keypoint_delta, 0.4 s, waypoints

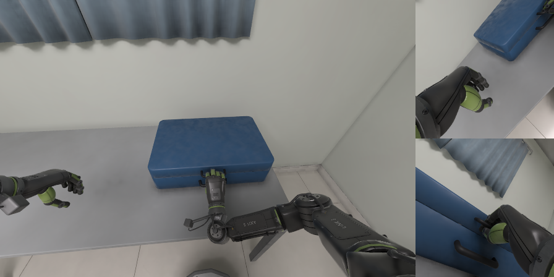R 7 561 385, -8 47 88, -1 -88 47, 0, tips 13 52 119, 21 50 124, 4 51 124, -12 47 122, -29 59 110. L -415 443 226, 0 100 0, -22 0 -98, 26, tips 15 -26 125, 21 -67 126, 4 -67 126, -13 -67 121, -28 -69 109. Base. Head -7 42. Camera 1433, 0 67 74, 100 0 0

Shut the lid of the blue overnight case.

R501500502500502497500503498t506519488i498484492m501491496r501496498l502494499 L500501503499499495501500504t500500500i500501500m500500500r500500500l500500500 B500500500 E500499
